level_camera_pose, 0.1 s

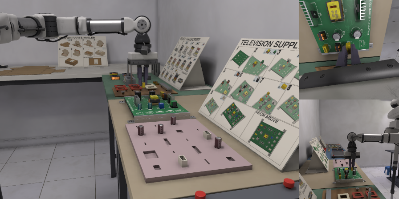R -27 188 1000, 0 100 0, -94 0 -33, 11. Base. Camera 279, 0 25 97, 100 0 0
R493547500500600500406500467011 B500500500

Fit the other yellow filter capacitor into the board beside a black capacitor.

R492551504500600500403500476000
